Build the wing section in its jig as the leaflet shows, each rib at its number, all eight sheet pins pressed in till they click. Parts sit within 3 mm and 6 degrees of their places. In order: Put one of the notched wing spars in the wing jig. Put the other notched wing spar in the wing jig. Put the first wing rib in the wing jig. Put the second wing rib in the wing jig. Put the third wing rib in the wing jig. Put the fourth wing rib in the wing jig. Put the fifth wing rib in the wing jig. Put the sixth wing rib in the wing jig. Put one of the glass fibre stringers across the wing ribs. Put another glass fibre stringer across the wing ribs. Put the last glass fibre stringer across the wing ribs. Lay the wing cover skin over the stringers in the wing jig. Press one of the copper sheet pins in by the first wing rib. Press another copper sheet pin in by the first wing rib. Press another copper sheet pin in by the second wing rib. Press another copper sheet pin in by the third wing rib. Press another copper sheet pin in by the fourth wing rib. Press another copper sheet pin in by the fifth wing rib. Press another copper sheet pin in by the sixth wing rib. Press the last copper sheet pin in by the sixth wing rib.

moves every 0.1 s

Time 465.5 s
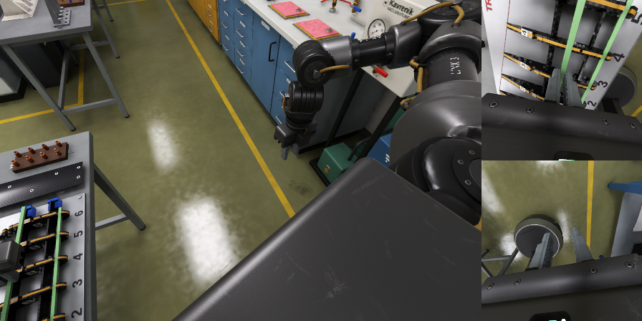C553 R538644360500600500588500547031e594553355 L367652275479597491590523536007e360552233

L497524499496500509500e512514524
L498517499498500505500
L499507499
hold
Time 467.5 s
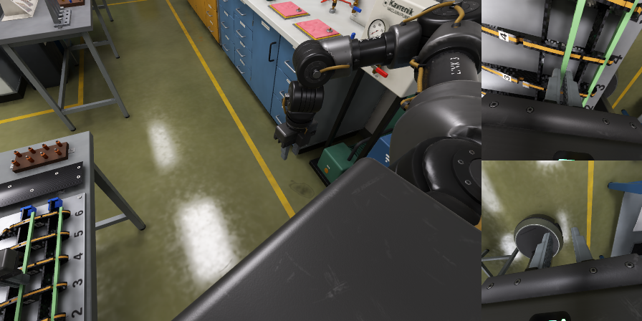C553 R538644360500600500588500547031e594553355 L367661276500600500593500537007e357558225

L499502500
L499502500
L499502500
hold
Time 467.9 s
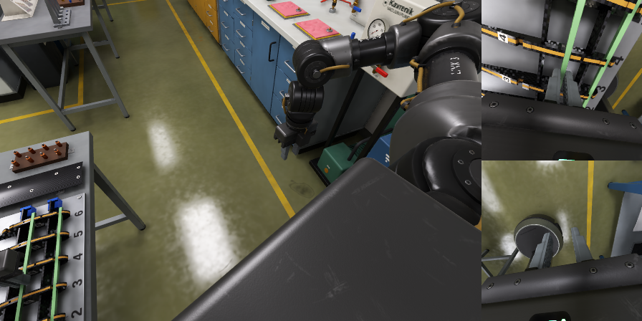C553 R538644360500600500588500547031e594553355 L367662276500600500593500537007e357559225

hold
hold
L500500499500500500519
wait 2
L500500500
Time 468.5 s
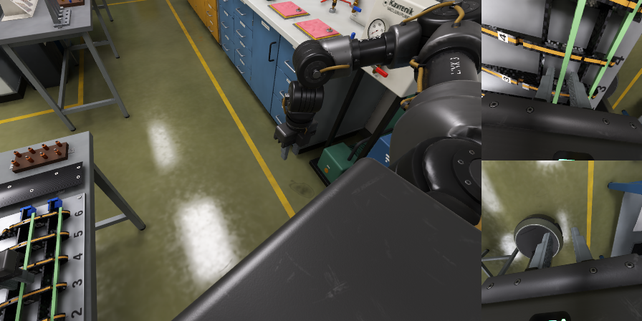C553 R538644360500600500588500547031e594553355 L367662275500600500593500537026e356559225

hold
hold
L500491499
L499475498
L493469489
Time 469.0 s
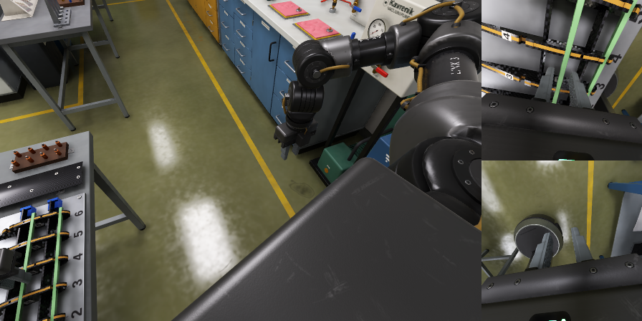C553 R538644360500600500588500547031e594553355 L367657275500600500593500537026e356556224

L484477472
L476489459500500500510e489488458
L472497454
L471500454
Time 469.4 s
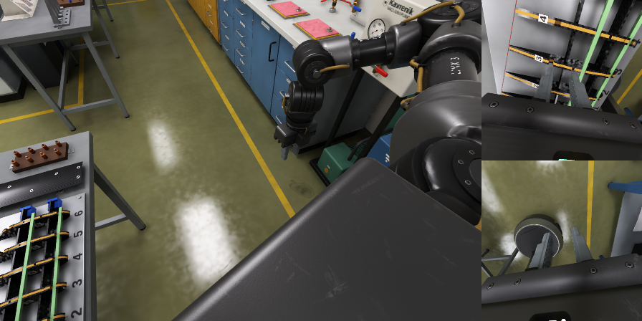C553 R538644360500600500588500547031e594553355 L358651261500600500593500537033e352551208

L471500452
L472499453
L472500453
L472500453
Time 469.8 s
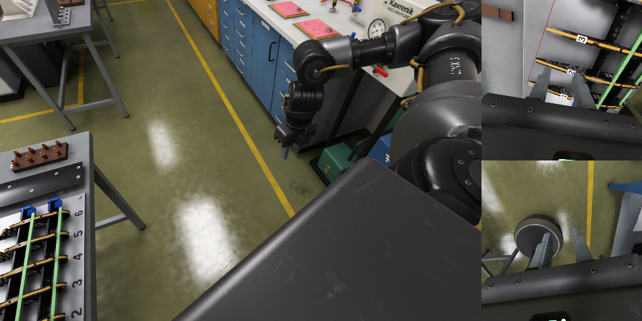C553 R538644360500600500588500547031e594553355 L346651241500600500593500537036e350551188

L471500453e504498462
L471500453e505498462
L471500454e506506462
L472500453
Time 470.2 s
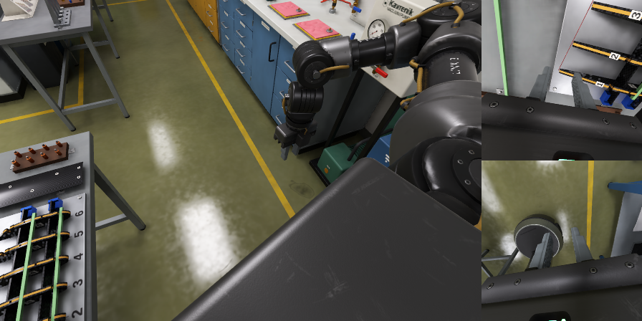C553 R538645360500600500588500547031e594553355 L333651222500600500593500537036e352553172

L472501454
L472500454
L471500453
L472500453
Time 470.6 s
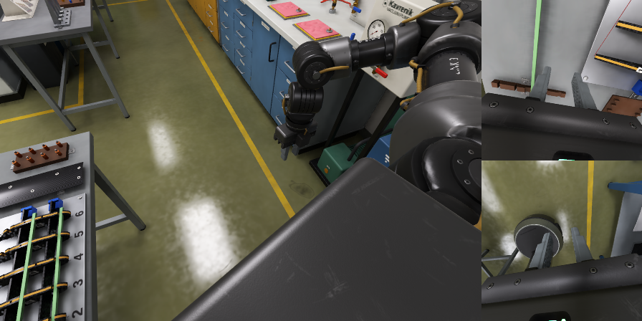C553 R538645360500600500588500547031e594553355 L321652202501600500593499537036e355554160

L472500454
L475501459
L479505466
L487506478
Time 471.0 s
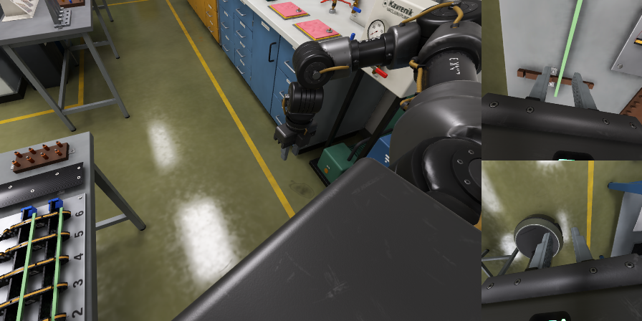C553 R538645360500600500588500547031e594553355 L311652185501600500593499537036e357556156

L494503491
hold
hold
hold
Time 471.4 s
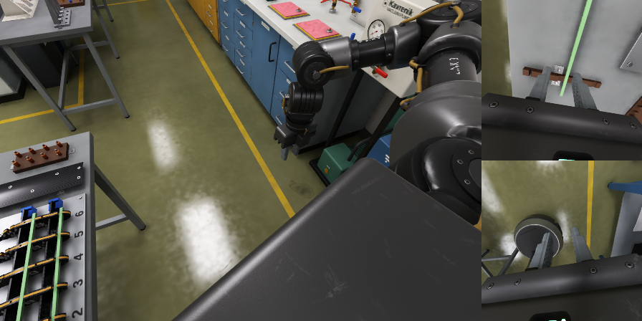C553 R538645360500600500588500547031e594553355 L309653183500600500593500537036e357556156

L500500500
L500501502500500500490
L498504514
L496507528
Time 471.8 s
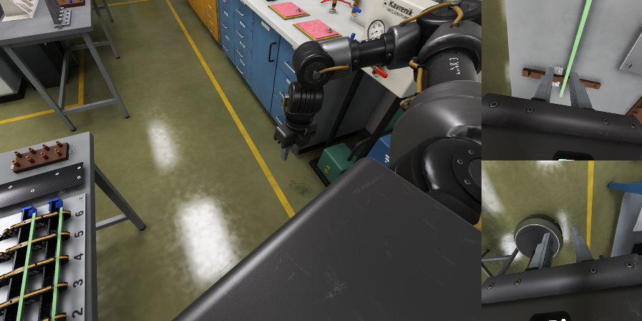C553 R538645360500600500588500547031e594553355 L309654185500600500593500537026e356556158

L494510541
L494513546
L495519540
L496525528
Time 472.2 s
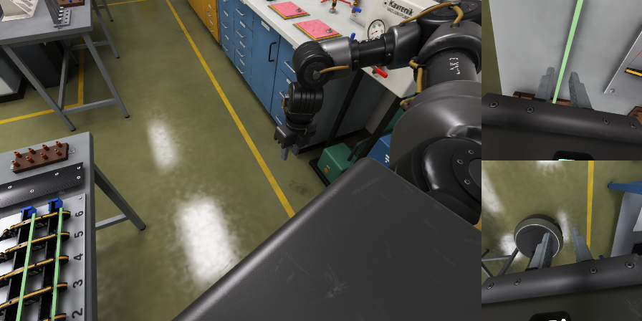C553 R538645360500600500588500547031e594553355 L307660202501600500593500537026e352560173

L498526514
L499523504
L500520500
L500517500
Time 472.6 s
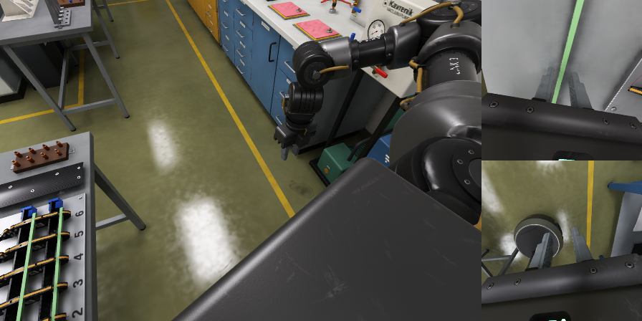C553 R538645360500600500588500547031e594553355 L306670206501600500593500537026e351566180

L500509500
L500503500
hold
L500500500500500500474
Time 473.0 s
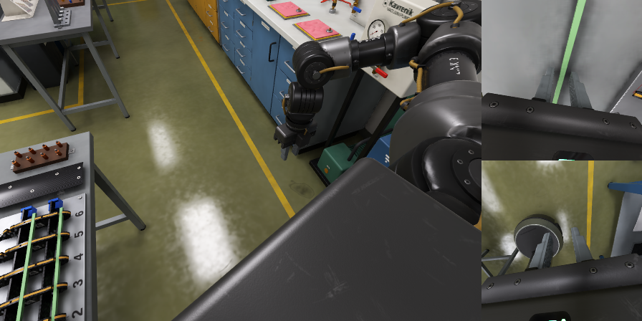C553 R538645360500600500588500547031e594553355 L306672206500600500593500537026e352568181

hold
hold
hold
hold
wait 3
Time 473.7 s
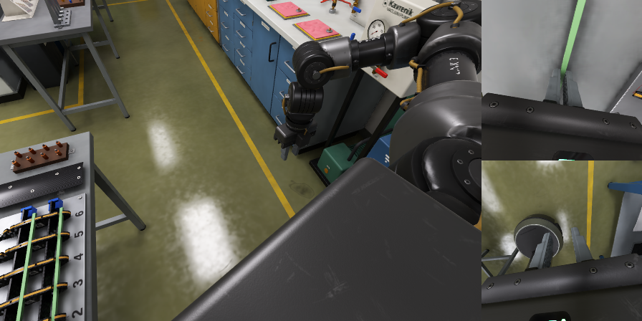C553 R538645360500600500588500547031e594553355 L306672206500600500593500537007e351568181

L500483500
L501466501
L506455508500500501500
L513458516
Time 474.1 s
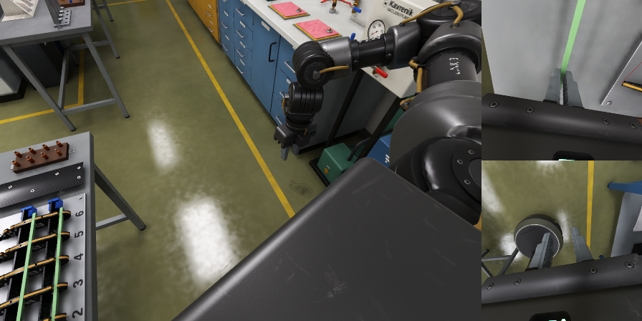C553 R538645360500600500588500547031e594553355 L307661207500600500593500537007e352561177

L521472530499500502500
L528490541499500502500
L531499547499500502500
L532501546499500502500
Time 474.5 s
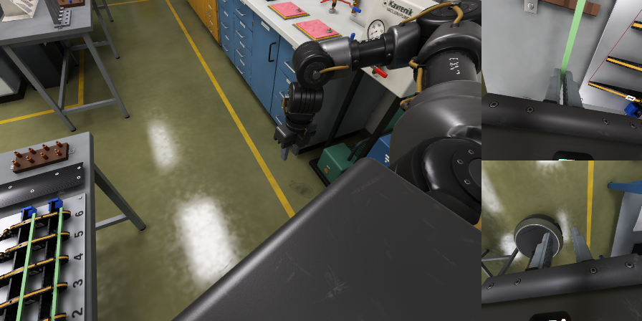C553 R538645360500600500588500547031e594553355 L318654222496600499593504537007e351557178

L532500546499500502500e496497529
L532499546499500502500
L532499547499500503500
L532500546499500503500
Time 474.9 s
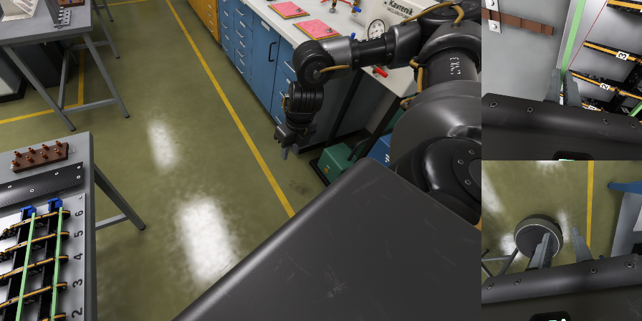C553 R538644360500600500588500547031e594553355 L331654241492600497593508537007e350556192

L532500546499500502500
L532500545499500502500
L531501545499500503500
L530505543499500503500
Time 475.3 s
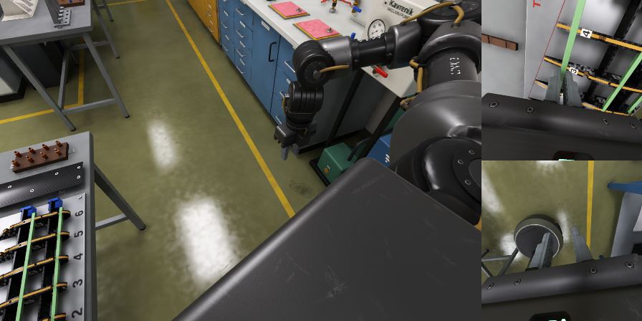C553 R538644360500600500588500547031e594553355 L345654260488599496592512537007e352558210

L521513530
L512520517
L504516506500500500500
hold
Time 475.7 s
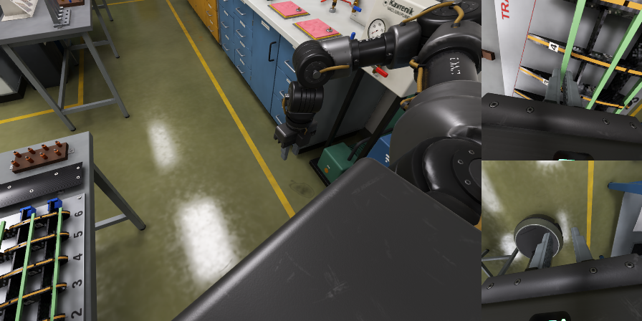C553 R538644360500600500588500547031e594553355 L351660269487599494592514537007e355562220

hold
hold
L501500500
hold
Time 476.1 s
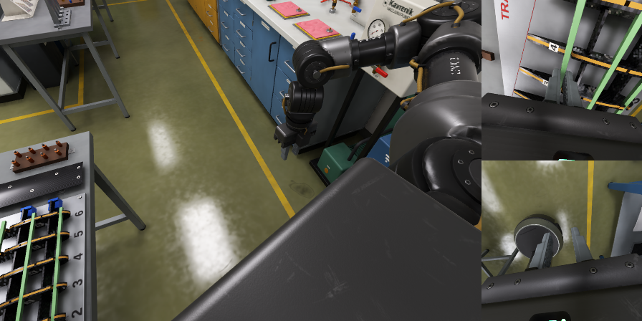C553 R538644360500600500588500547031e594553355 L351660269487599495592514537007e355562220

L500502500
L500504500
L501505500
L501503500
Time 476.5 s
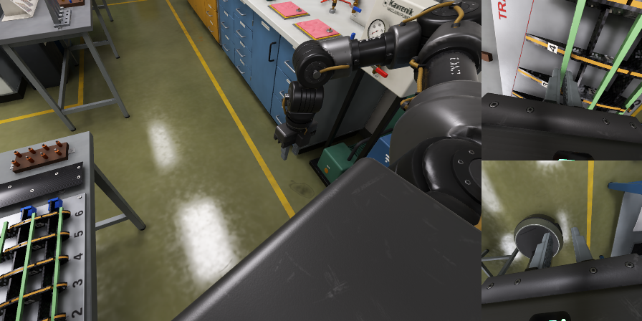C553 R538644360500600500588500547031e594553355 L351662269487599495592514537007e355563221

L501501501
L502500501
L502500501501501496500
L502500500504500489500
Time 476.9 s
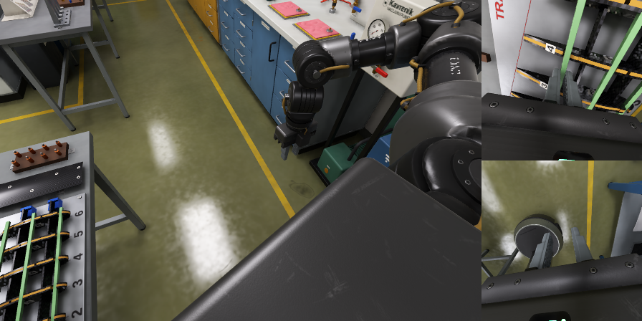C553 R538644360500600500588500547031e594553355 L351662269488599495592513537007e355564220

L501501500505500487500
L501503500
L500504500e500499499
L500504500
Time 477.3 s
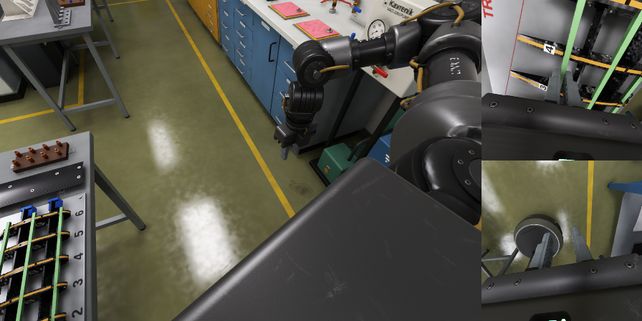C553 R538644360500600500588500547031e594553355 L351663270500600500593500537007e354564217

L501505500
L500504500
L500504500
L500502500501500500500
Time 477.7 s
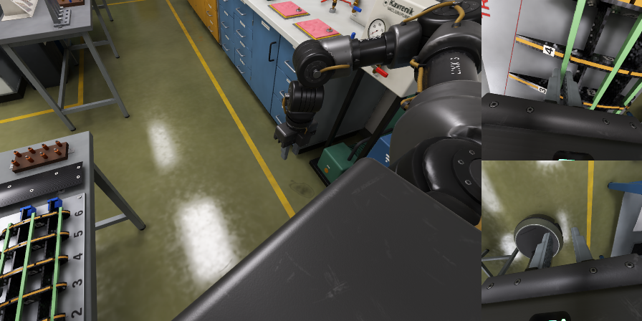C553 R538644360500600500588500547031e594553355 L351665269500600500593500537007e354565217

hold
L500500500500500500500
hold
hold
R487500499500497500540 L500500500500500500519
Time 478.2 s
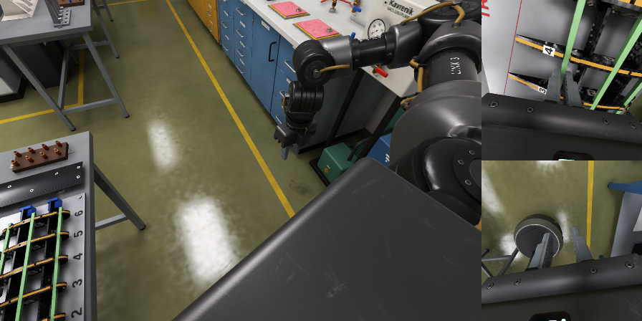C553 R538644360500600500588500547031e594553355 L351665269500600500593500537007e354565217

R473500499500493500540
R457499498500489500540
R447499497500487500540 L499501500
R442499497500486500540
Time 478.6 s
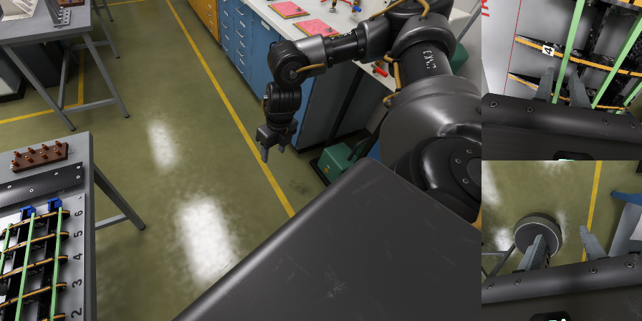C553 R522644359500600500581500559064e578552362 L351665269500600500593500537026e354565217

R442500497500486500540e439494515 L500497499
R442499497500486500531 L501482499
R442499497500485500500 L501466497
R442499496500485500500 L504461483
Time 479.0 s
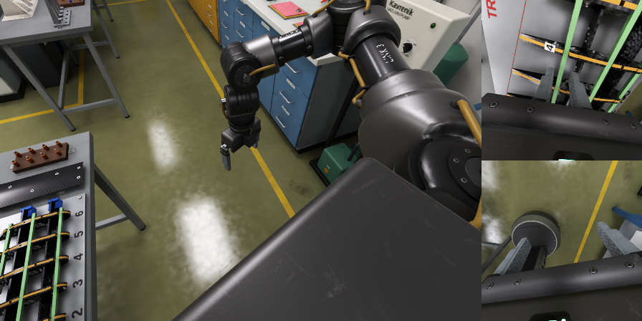C553 R498644359501600499567500574110e552551367 L351658269500600500593500537026e353561215

R441499497501485501500 L508467465
R442499496501486501500 L511479451
R442499496500486501500 L511488444
R441499496500485500500 L512492442
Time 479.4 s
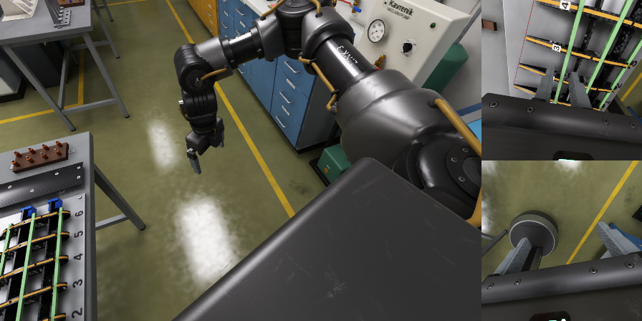C553 R473644358500600499550500587110e528551365 L355648251499600500593500537026e350555196

R441499498501485500500 L513493442
R442500498501486501500e446497480 L513493443
R444500497500486501500 L512494446e508497446
R452498497500488501500 L510495459
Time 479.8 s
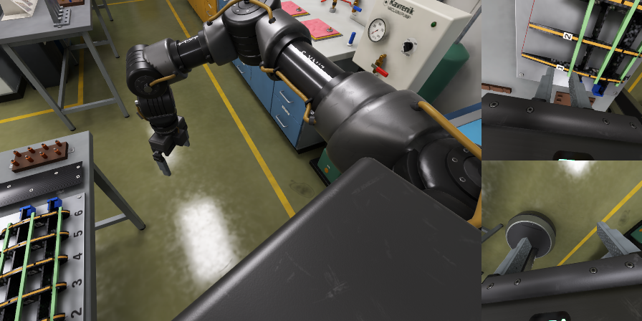C553 R449644356500600499531500595110e505550357 L360645228500600500593500537026e352554172

R461498498501490501500 L507496474
R476501500501494500500 L504499487
R486501502500497500500
R494500502
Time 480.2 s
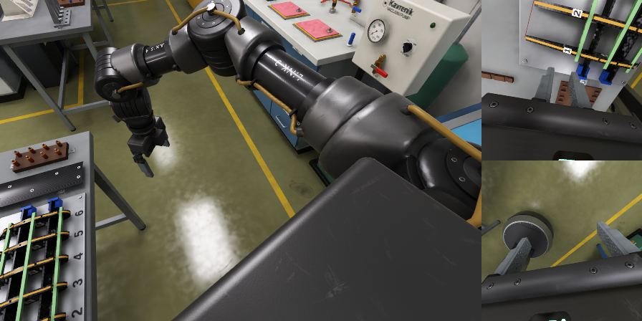C553 R437644356501600500521500598110e493551350 L362644221500600500593500537026e354554165

hold
hold
hold
hold
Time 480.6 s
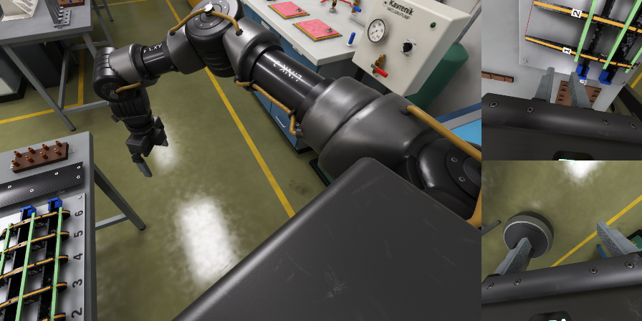C553 R436643356500600500521500598110e492551350 L362644221500600500593500537026e354554165

B501500500
B508500500
R501500500500499500500 B522500501
B537500501
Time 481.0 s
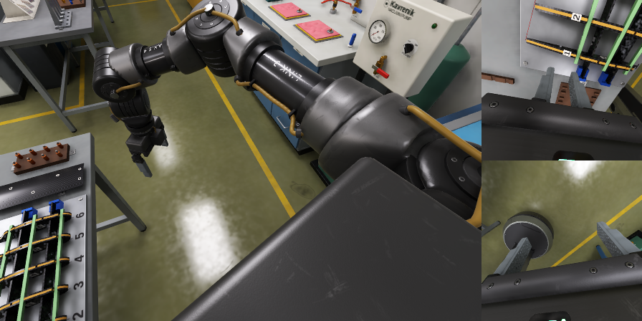C552 R436643357500600500520500598110e491551352 L361644221500600500593500537026e352554167

B549500502
B556500502
B558500502
B555500502
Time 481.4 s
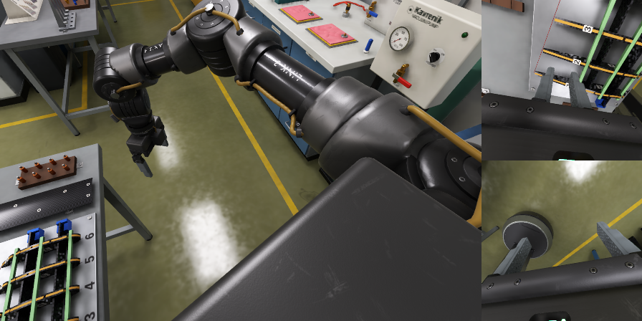C553 R437644356500600500520500598110e493550349 L362644220500600500593500537026e355554164

B548500502
B536500502
B520500501
B508500503
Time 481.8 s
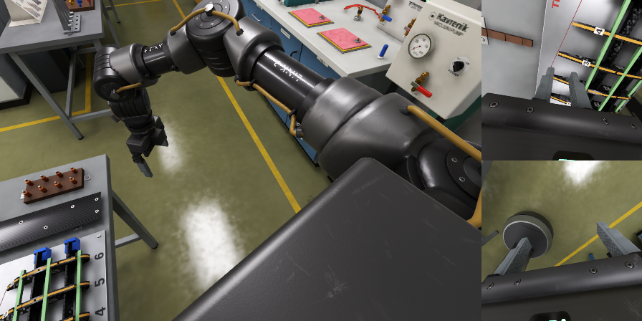C553 R437644355501600499520501598110e494550349 L362644220500600499593500537026e355554164

B505500511
R502497497 B509500525
B515501539
R495503502 L496503501 B521501551
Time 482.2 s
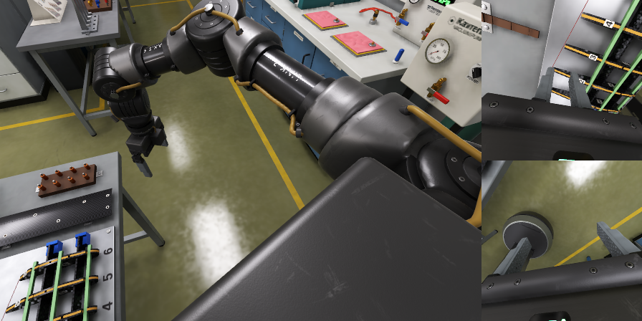C553 R436643356500600500520500598110e491551351 L361644221499600500593501537026e352554166

R495503501 B525501561
B527502568
L501499498 B529502573
R501497497 B530502575
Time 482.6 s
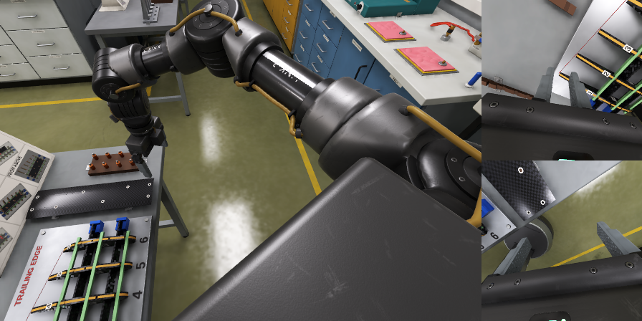C553 R436644356500600500520500598110e492551350 L361644220500600500593500537026e354554165

B529502572
B528502570
B526502563
B522501552
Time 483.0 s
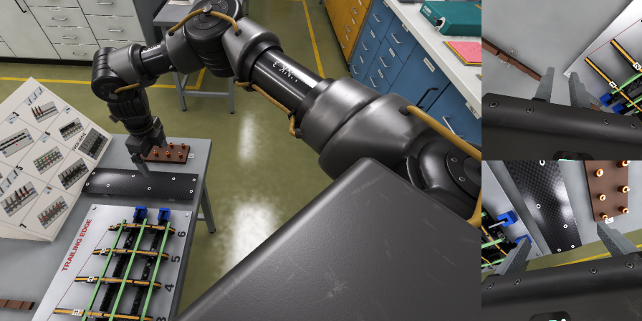C553 R436644356500600500520500598110e493551349 L362644220500600500593500537026e355554164

R502499499 B517501542
B512501529
R503499501 B506500516
R503500501 L501499502
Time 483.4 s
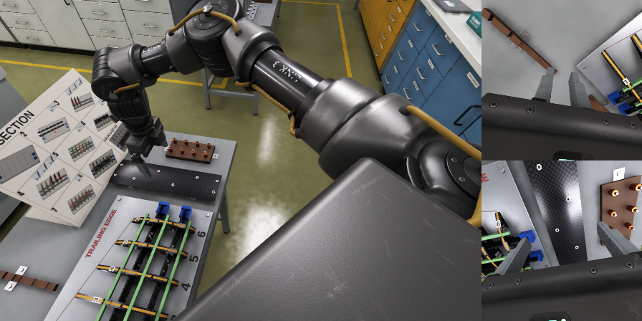C553 R436644356501600500520500598110e493551350 L362644220500600500593500537026e355554165

R503500501
hold
hold
hold
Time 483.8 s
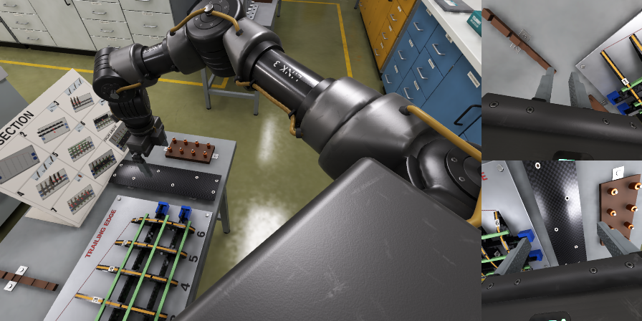C553 R436644356500600500520500598110e492551350 L361644221500600500593500537026e354554165

R499507500
R499514500
R500516499
R500513499
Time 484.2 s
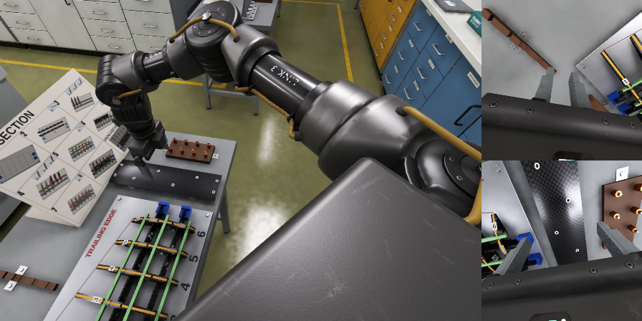C553 R436648356500600500520500598110e491554350 L361644221500600500593500537026e354554165

R499507499
hold
R500500500
hold
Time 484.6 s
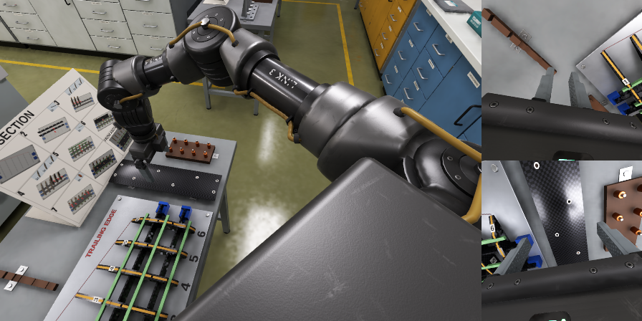C553 R436650356500600500520500598110e491555349 L361644221500600500593500537026e354554165

hold
hold
R500513500
R500525500
R501533500
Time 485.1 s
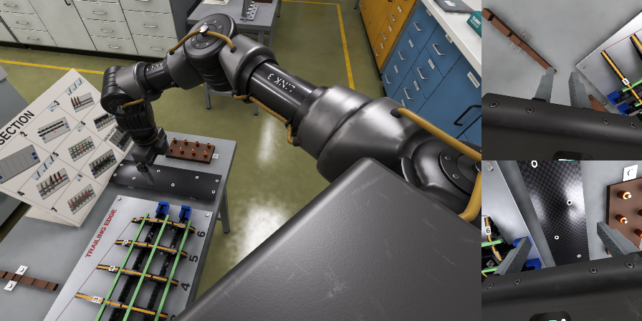C553 R436655356500600500520500598110e490559349 L361644221500600500593500537026e354554165

R501534501
R501530501
R500522500
R500517500
